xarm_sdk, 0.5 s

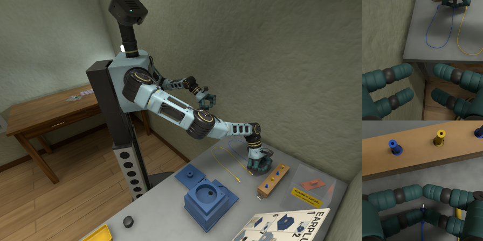R 587 -380 7, 16 -46 -87, -95 -32 0, 0, tips 19 -7 108, 19 7 108, -19 8 108, -19 -7 108. L 463 15 173, 53 -55 -64, -80 -58 -17, 22, tips 19 19 109, 19 -19 109, -19 -19 109, -19 19 109. Base. Camera 159 -853 697, 9 83 -55, 98 -16 -8
right.set_servo_cartesian([587.0, -380.3, 7.4, -179.9, -29.2, -71.6])
right.set_gripper_position(0)
right.move_thumb(18.6, -7.0, 107.8)
right.move_index(18.6, 7.1, 107.9)
right.move_middle(-18.6, 7.7, 108.1)
right.move_ring(-18.6, -7.3, 108.2)
left.set_servo_cartesian([463.1, 15.2, 173.3, -165.3, -48.5, -65.2])
left.set_gripper_position(167)
left.move_thumb(18.6, 19.0, 109.1)
left.move_index(18.6, -19.1, 109.2)
left.move_middle(-18.6, -19.1, 109.2)
left.move_ring(-18.6, 19.1, 109.2)
base.move(0.0, 0.0, 0.0)

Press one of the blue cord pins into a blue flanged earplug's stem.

right.set_servo_cartesian([586.7, -380.3, 11.1, -179.9, -29.1, -71.6])
right.move_thumb(18.6, -5.5, 108.0)
right.move_index(18.6, 5.7, 107.8)
right.move_middle(-18.6, 6.4, 107.4)
right.move_ring(-18.6, -6.4, 107.3)
left.set_servo_cartesian([463.1, 15.3, 173.3, -165.3, -48.5, -65.2])
left.set_gripper_position(169)
left.move_thumb(18.6, 19.2, 109.2)
left.move_index(18.6, -19.3, 109.3)
left.move_middle(-18.6, -19.3, 109.3)
left.move_ring(-18.6, 19.3, 109.3)
base.move(0.1, 0.0, 0.0)
